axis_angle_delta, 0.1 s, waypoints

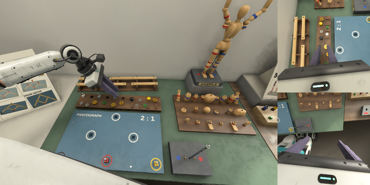R 280 -342 300, 0 0 -100, 0 -100 0, 128. L 481 242 112, 17 -46 -87, -93 -36 1, 27. Base. Head 16 50. Camera 144 21 565, 62 18 -76, 28 -96 0

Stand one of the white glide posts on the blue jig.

right position: 0.0 0.1 0.0
left position: 2.5 2.3 -1.5; rotation: -0.20 -0.39 0.90 1.5
base: 0.0 0.0 0.0
head: -0.4 -0.3
